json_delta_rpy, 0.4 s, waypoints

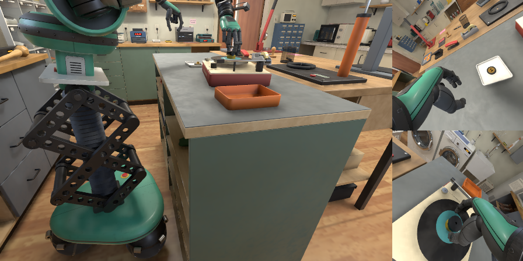R 577 -145 970, 0 0 -100, -26 -97 0, 52, tips 15 13 124, 24 80 125, 6 80 125, -10 40 66, -22 39 60. L 500 297 1049, -1 0 -100, -100 0 1, 35, tips 15 -22 124, 24 -72 125, 6 -72 125, -10 -40 66, -21 -39 60. Base. Camera 18 -861 1057, 42 78 -47, 88 -47 1

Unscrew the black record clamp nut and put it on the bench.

{"right": {"position": {"x": 0.9, "y": 0.5, "z": -0.3}, "rotation": {"roll": 0.0, "pitch": 0.0, "yaw": 0.6}, "grip": 0.43, "thumb": {"thumb_x": 0.0, "thumb_y": 5.0, "thumb_z": 0.0}, "index": {"index_x": 0.0, "index_y": -5.0, "index_z": 0.0}, "middle": {"middle_x": 0.0, "middle_y": -5.0, "middle_z": 0.0}, "ring": {"ring_x": 0.0, "ring_y": 0.0, "ring_z": 0.1}, "little": {"little_x": 0.1, "little_y": 0.5, "little_z": -0.2}}, "left": {"position": {"x": 0.0, "y": 0.3, "z": -0.2}, "thumb": {"thumb_x": 0.1, "thumb_y": 0.2, "thumb_z": 0.0}, "index": {"index_x": -0.1, "index_y": 0.2, "index_z": 0.1}, "middle": {"middle_x": 0.0, "middle_y": -0.2, "middle_z": 0.1}, "ring": {"ring_x": -0.1, "ring_y": -0.1, "ring_z": 0.3}, "little": {"little_x": 0.3, "little_y": 0.2, "little_z": 0.5}}, "base": {"forward": -0.1, "left": -0.1, "turn_left": 0.0}}
